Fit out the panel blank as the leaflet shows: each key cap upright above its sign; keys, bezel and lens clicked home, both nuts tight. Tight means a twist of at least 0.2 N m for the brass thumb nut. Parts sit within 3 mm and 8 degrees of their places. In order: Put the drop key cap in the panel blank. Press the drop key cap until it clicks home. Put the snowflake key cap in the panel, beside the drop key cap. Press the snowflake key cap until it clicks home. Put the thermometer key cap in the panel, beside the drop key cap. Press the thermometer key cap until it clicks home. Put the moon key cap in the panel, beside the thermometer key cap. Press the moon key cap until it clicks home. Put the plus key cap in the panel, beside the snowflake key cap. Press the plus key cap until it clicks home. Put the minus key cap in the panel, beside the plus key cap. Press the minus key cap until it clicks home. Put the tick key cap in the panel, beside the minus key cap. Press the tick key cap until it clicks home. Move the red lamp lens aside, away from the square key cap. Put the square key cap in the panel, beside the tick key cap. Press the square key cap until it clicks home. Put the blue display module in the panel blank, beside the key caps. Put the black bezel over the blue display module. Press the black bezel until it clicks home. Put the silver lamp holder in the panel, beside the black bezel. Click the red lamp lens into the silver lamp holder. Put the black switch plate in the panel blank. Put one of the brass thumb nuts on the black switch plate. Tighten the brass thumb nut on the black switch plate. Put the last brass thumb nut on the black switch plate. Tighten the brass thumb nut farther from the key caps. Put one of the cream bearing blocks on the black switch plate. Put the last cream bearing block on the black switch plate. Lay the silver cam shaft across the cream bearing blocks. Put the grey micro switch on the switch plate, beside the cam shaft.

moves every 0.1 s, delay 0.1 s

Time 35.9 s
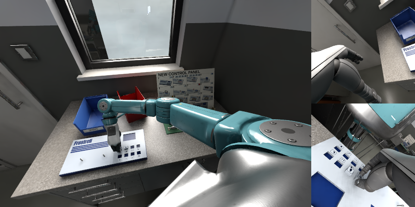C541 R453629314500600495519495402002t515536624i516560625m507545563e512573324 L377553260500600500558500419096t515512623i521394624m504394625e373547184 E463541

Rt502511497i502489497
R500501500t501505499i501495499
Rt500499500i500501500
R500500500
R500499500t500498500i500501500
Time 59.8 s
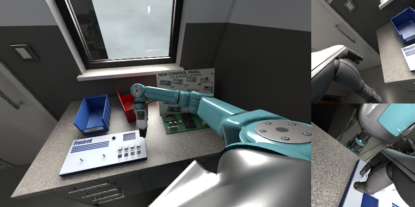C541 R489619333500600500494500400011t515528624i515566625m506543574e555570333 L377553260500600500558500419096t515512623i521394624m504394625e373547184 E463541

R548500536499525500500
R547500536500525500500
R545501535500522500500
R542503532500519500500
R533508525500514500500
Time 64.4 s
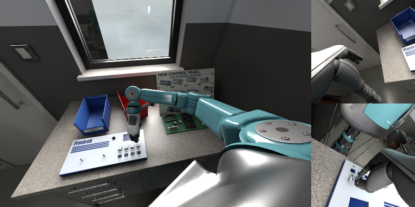C541 R474618318500600500491500400003t515534624i516559625m507545563e544573333 L377553260500600500558500419096t515512623i521394624m504394625e373547184 E463541

R457509466500489501500
R467516474500492501500
R479520483500495501500
R490514492
hold
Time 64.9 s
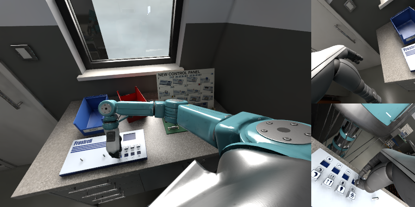C541 R456625305500600499507499400003t515534624i516559625m507545563e521576326 L377553260500600500558500419096t515512623i521394624m504394625e373547184 E463541

hold
hold
hold
R500501500499500500500
R501504501497500500500
R501506502495501500500
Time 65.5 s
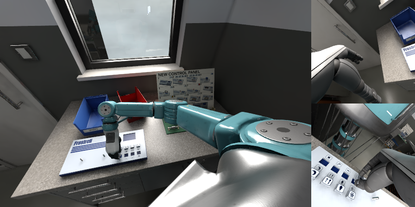C541 R456626305500600499507499400003t515534624i516559625m507545563e520577325 L377553260500600500558500419096t515512623i521394624m504394625e373547184 E463541

R501506502496501499500
R500506500
R500505500
R500503500
hold
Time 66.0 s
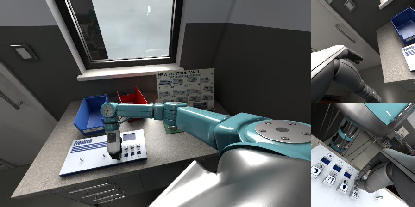C541 R456628305500600494506494400003t516534624i516559625m507545563e520579324 L377553260500600500558500419096t515512623i521394624m504394625e373547184 E463541

hold
hold
Rt500508498i501492498
R500501500t500502500i500498500
R500500500t500499500i500501500
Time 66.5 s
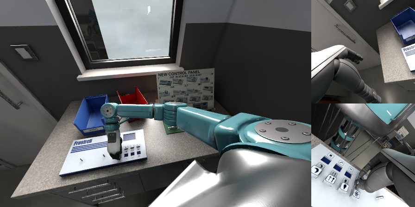C541 R456629305500600494506494400003t516534624i516560625m507545563e520579324 L377553260500600500558500419096t515512623i521394624m504394625e373547184 E463541

Rt500498500i500501500
R500499500i500502499
R500498500t500498500i500502500
R500495500t500495500i500505500m500500502
R500492499m500500504
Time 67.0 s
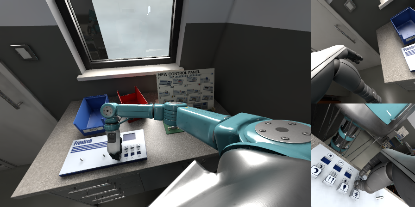C541 R456628305500600494506494400007t516531624i516562625m507545563e520578324 L377553260500600500558500419096t515512623i521394624m504394625e373547184 E463541

R499491494502500500500m500499504
R498493488503500500500m500499507
R498497485504500501500
R498501486504500501500i500501500m500501504
R499505491m500500502
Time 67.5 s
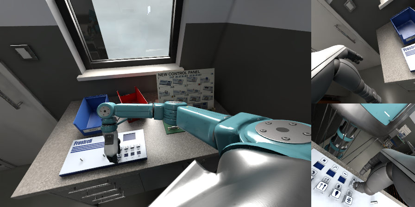C541 R455625300500600499506499400013t516527624i516566626m507544571e520578324 L377553260500600500558500419096t515512623i521394624m504394625e373547184 E463541

R499507497m499500502
R500507500
R500507500t499499500m500500502
hold
Rm500500501
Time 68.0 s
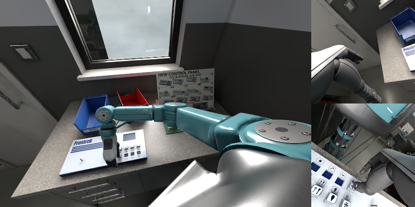C541 R454627299499600501506501400013t516527624i516568626m506544573e519579324 L377553260500600500558500419096t515512623i521394624m504394625e373547184 E463541

Rt498499501
Rt498499501
hold
R501503501t499501500i500497500
R501496501t499500500i500499500
R504489503499506500500t499500500i499499500e509495508
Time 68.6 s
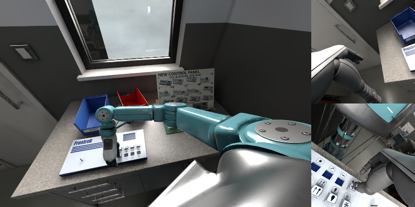C541 R455626299500600501506501400012t515527624i516566626m506544574e520579324 L377553260500600500558500419096t515512623i521394624m504394625e373547184 E463541

R511483509499515500500
R520484515499525500500
R528489520499533500500
R531494523500538500500
R531497524500541500500
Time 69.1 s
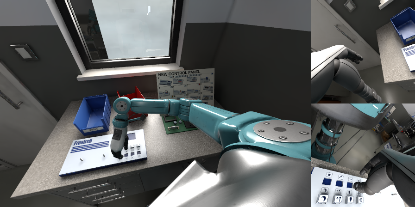C541 R466620307500600501458501409013t515527624i515566626m506544574e543578330 L377553260500600500558500419096t515512623i521394624m504394625e373547184 E463541

R529498522499543500500
R528499521499543500500
R527500520500543500500
R526501520500544500500
R526501519499544500500
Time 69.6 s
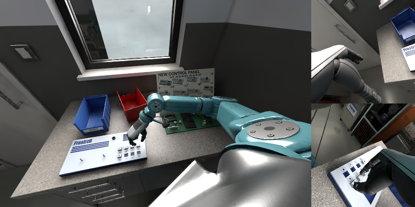C541 R481619318500600501406500467013t515527624i515566626m506544574e574574326 L377553260500600500558500419096t515512623i521394624m504394625e373547184 E463541

R525500518499544500500
R524500518500544500500
R524500518500544500500
R524500519500544500500
R524500519500544500500
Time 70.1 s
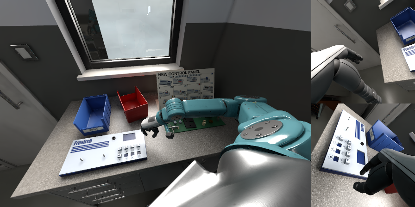C541 R495619327500600500411500545013t515527624i515566626m506544574e589569319 L377553260500600500558500419096t515512623i521394624m504394625e373547184 E463541

R524500519500544500500
R525501519500544500500
R525501519500544499500e494511498
R526501519500545499500
R526501520500545499500
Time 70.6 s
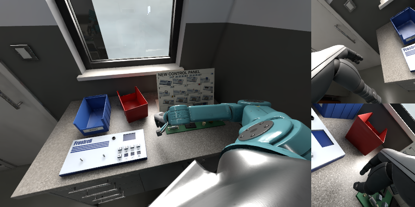C541 R508619337499600500470500595013t515527624i515566626m506544574e590573317 L377553260500600500558500419096t515512623i521394624m504394625e373547184 E463541

R527501520500544499500
R528501521500544499500
R530501522500544498500
R530503522499542498500e490497510
R530504523499539499500e496475519
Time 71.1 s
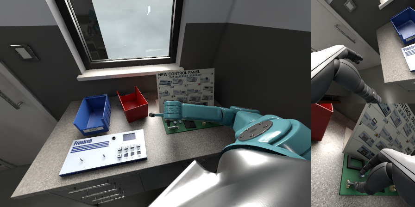C541 R523620348499600500547500588013t515527624i515566626m506544574e584578318 L377553260500600500558500419096t515512623i521394624m504394625e373547184 E463541

R529506522500534499500e499473517
R523510517500527499500e499487508
R515510510500518500500e498497503
R506506504500508500500
hold
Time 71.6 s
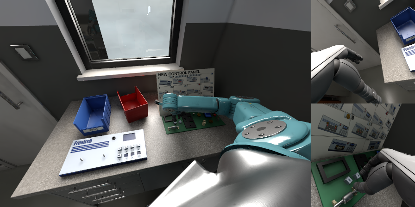C541 R534623355500600500579500561013t515527624i515566626m506544574e584571322 L377553260500600500558500419096t515512623i521394624m504394625e373547184 E463541

hold
hold
R498504502
R496509504
R496514504
R498516503500501500500
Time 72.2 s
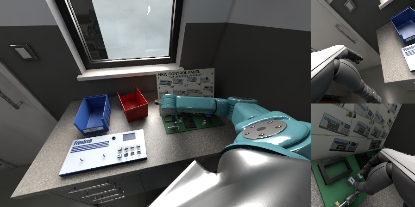C541 R533626356500600500579500561013t515527624i515566626m506544574e583572322 L377553260500600500558500419096t515512623i521394624m504394625e373547184 E463541

R499515502
R499513501500500500500
R500510500
R500507500
hold
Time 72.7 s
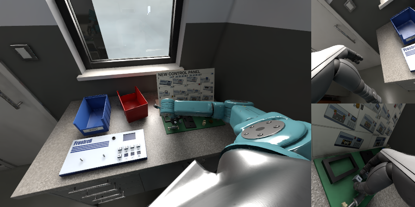C541 R532633357500600500579500561013t515527624i515566626m506544574e581575321 L377553260500600500558500419096t515512623i521394624m504394625e373547184 E463541

hold
hold
R500500500500499500500t500505500i500494500
hold
Ri501494500
R500500500500501500500t500505500i501493500
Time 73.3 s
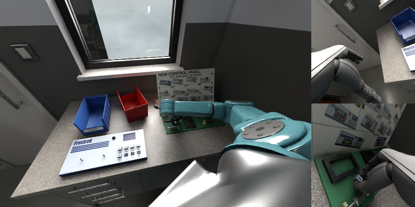C541 R532633357500600500579500562007t515531624i515562626m506544574e581575321 L377553260500600500558500419096t515512623i521394624m504394625e373547184 E463541

R500500500500500500500t500505500i501494500
Rt500501499i500497499
Rt501506498i501494497m500500499
R500499500500501500500t502511496i502489495m500500497
R500494500t502514495i502487495
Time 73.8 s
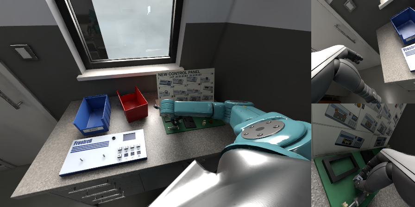C541 R532633357500600500579500561004t515532624i516558625m506544574e581575321 L377553260500600500558500419096t515512623i521394624m504394625e373547184 E463541

R499486499i502488496m500500497
R496476496500497500500m500500497
R490469491500494500500t501513496m500500497e499482510
R477472479500490500500t501512497m500500497e491472519
R466480467500486500500e478468525
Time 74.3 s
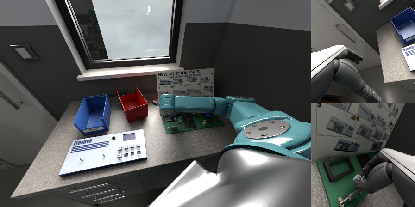C541 R527621353500600500574500567003t515534624i516558625m506544569e580568326 L377553260500600500558500419096t515512623i521394624m504394625e373547184 E463541

R460488458499482500500m500500497e468473524
R457494454499479500500e458481521
R455498453499477500500e451488518
R454500455499476500500t502512496m500500497e445493513
R451500459499474500500e441493508
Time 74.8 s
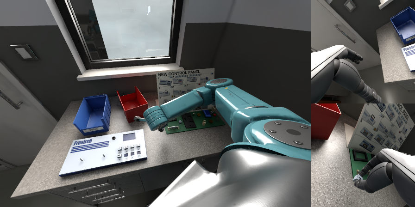C541 R504618330500600500543500590003t515533624i516558625m506544566e557559337 L377553260500600500558500419096t515512623i521394624m504394625e373547184 E463541

R448500462499473500500e436483505
R446500465500473500500m500501498e433474501
R445501469500474500500e440480495
R447504472499476500500e451494489
R450509474499480500500e459503487
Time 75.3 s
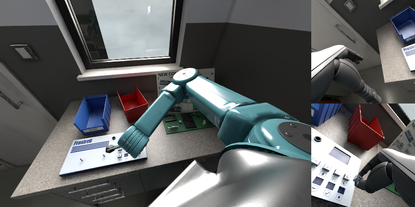C541 R478618314501600501500499600003t515534624i516558625m506545562e530551338 L377553260500600500558500419096t515512623i521394624m504394625e373547184 E463541

R462516479499485501500e469508487
R475520485499489501500
R488515493
R497506498500498501500
R500501500
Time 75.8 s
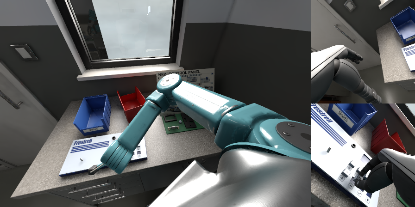C541 R463626306500600500480500598003t515534624i516558625m506545562e515555332 L377553260500600500558500419096t515512623i521394624m504394625e373547184 E463541

hold
hold
R500501500
R500503500501501501500
R499505500502502501500
R499506499
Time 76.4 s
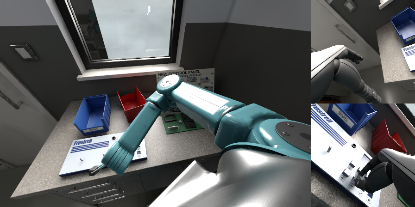C541 R463627306499600502481498598003t515534624i516558625m506545562e514556331 L377553260500600500558500419096t515512623i521394624m504394625e373547184 E463541

R500506499
R501506500
hold
hold
hold
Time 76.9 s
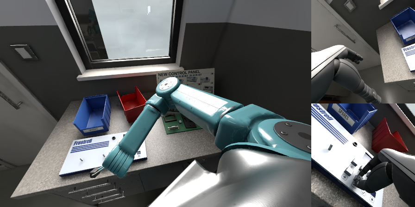C541 R463629306499600502481498598003t515534624i516558625m506545562e514558331 L377553260500600500558500419096t515512623i521394624m504394625e373547184 E463541

R500501500t502506498i501494498
Rt501500500i500499500
R500500500t500499500i500501500
Rt500499500i500502500
R500499500t500498500i500502500
R500498500t500497500i500503500
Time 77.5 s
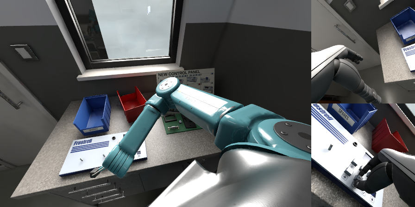C541 R463629306499600502481498598006t515532624i516560626m506545562e514558331 L377553260500600500558500419096t515512623i521394624m504394625e373547184 E463541

R500494500t500495500i499505500m500499504
R500490500t500497500
R501490496m500499508
R503493491499500500500m500500505
R504497488498500499500m500500503
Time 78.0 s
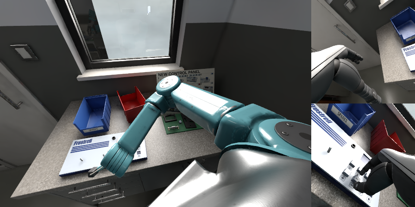C541 R463625305499600502481498598012t515528624i515566626m506544568e514556331 L377553260500600500558500419096t515512623i521394624m504394625e373547184 E463541

R503501489m500500502
R502505493m500500502
R501507497e497501498
R500507500m500500502
R500507500m500500502
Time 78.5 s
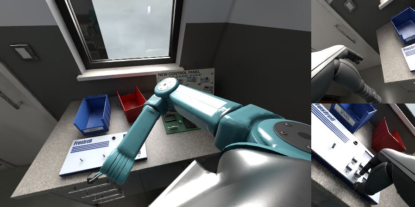C541 R464626301500600500481499598012t515527624i515565625m506544571e513558330 L377553260500600500558500419096t515512623i521394624m504394625e373547184 E463541

Rm500500502
Ri500501500m500500502
hold
Ri500502500
hold
R500502499i500502501
R501495500
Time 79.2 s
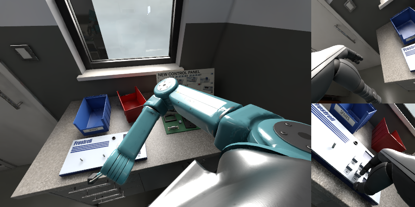C541 R464627301499600501481499598012t515527624i515566625m507544574e512558330 L377553260500600500558500419096t515512623i521394624m504394625e373547184 E463541

R507487505499504499500
R517481514499509500500i500499500e515487510
R531484523499515500500e523479515
R543489532500521500500e535483517
R549495537500527499500e543492515
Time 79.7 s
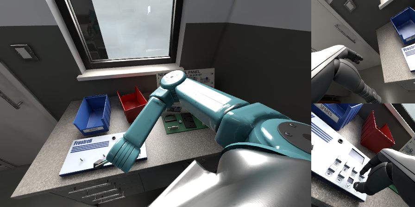C541 R477619310499600500502500600013t515527624i515567626m507544574e523551336 L377552260500600500558500419096t515512623i521394624m504394625e373547184 E463541

R551498538500531499500e548498512
R551500538500533499500e551500509
R551500538500534500500e552499505
R551500538500534499500e552496502
R550500538500535499500e549496498
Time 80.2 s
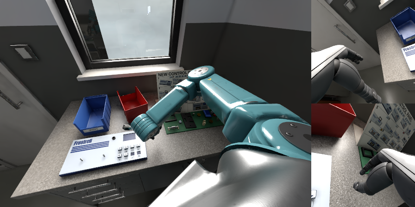C541 R504619330499600499558501581013t515527624i515566626m507544574e551549339 L377553260500600500558500419096t515512623i521394624m504394625e373547184 E463541

R550500537501534499500e548496495
R551501538501533499500e546495492
R551501538500530500500e543494489
R549502537500527500500
R543505532501522499500
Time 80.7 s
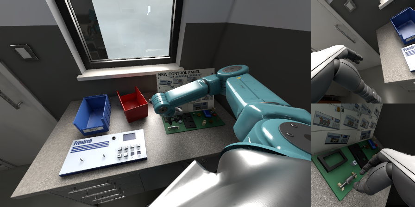C541 R529619347499600499592501540013t515527624i515566626m507544574e570547335 L377553260500600500558500419096t515512623i521394624m504394625e373547184 E463541

R533510524501515499500
R521510515500509500500
R509506507
hold
hold
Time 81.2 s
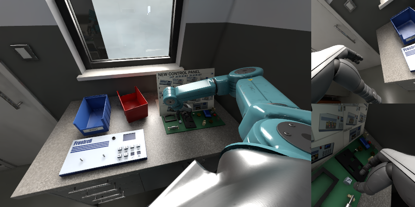C541 R541623356499600499598501520013t515527624i515566626m507544574e580547331 L377553260500600500558500419096t515512623i521394624m504394625e373547184 E463541

hold
hold
R499504503
R499509506
R499514505
R499516504
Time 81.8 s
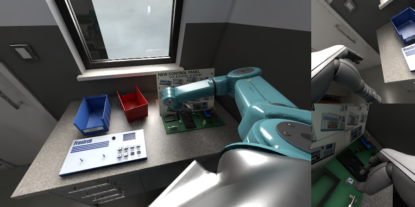C541 R541626358500600500598500521013t515527624i515566626m507544574e578549332 L377553260500600500558500419096t515512623i521394624m504394625e373547184 E463541

R499515502
R500513500
R500510500
R500507500
hold
